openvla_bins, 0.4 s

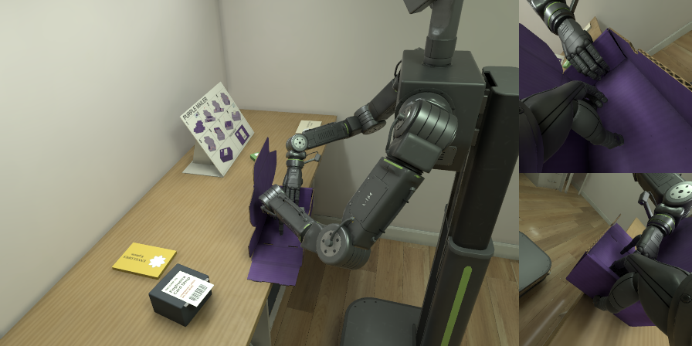R 134 98 1354, 6 86 50, -24 50 -83, 32, tips 13 21 103, 18 65 105, 3 66 105, -10 80 102, -23 65 92. L 75 173 1259, 6 85 53, -9 53 -84, 61, tips 13 -2 104, 18 -77 105, 4 -75 105, -10 -76 102, -23 -77 91. Base. Camera 1629, -7 -85 -53

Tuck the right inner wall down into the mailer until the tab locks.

128 128 130 146 129 124 36 128 134 126 128 123 128 128 124 128 128 125 128 128 125 128 128 128 128 128 128 128 188 128 127 128 128 128 128 127 127 129 128 128 128 128 128 128 128 128 128
